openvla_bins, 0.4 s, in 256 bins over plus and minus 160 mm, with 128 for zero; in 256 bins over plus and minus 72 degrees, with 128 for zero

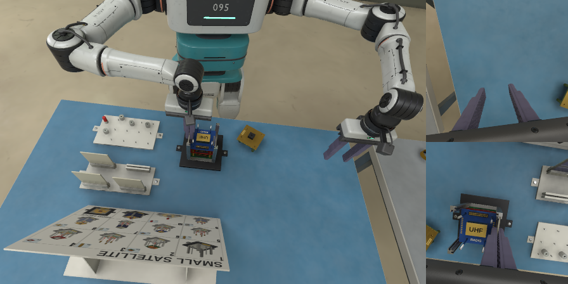R -78 -26 757, -9 50 86, -99 -12 -3, 2. L 399 46 728, -8 51 86, -99 -11 -3, 52. Base. Camera 1603, 8 -51 -86

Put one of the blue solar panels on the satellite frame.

128 128 128 128 128 128 33 128 128 128 128 128 128 103 128 128 128
